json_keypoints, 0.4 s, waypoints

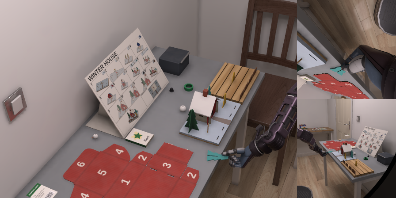R 457 104 1, 71 70 -7, -11 1 -99, 0, tips 12 31 105, 14 43 105, 5 37 62, -8 34 55, -18 33 49. Base. Camera -347 976 1242, 65 -43 -63, -59 -81 -5
{"arm": {"points": [371.7, 19.5, 9.5, 458.1, 103.4, 10.5, 455.8, 103.6, -9.4], "thumb": [12.3, 31.3, 105.0], "index": [13.9, 43.4, 105.5], "middle": [5.1, 36.5, 61.5], "ring": [-8.3, 33.9, 54.7], "little": [-18.2, 33.2, 49.5]}, "base": [0.0, 0.0, 0.000]}

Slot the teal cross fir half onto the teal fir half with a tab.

{"arm": {"points": [372.1, 20.1, 14.0, 458.4, 104.0, 15.0, 456.2, 104.2, -4.9], "thumb": [12.5, 34.9, 103.7], "index": [13.5, 43.4, 104.5], "middle": [5.2, 36.5, 59.3], "ring": [-8.3, 33.8, 54.0], "little": [-18.1, 33.2, 48.6]}, "base": [0.0, 0.1, 0.000]}
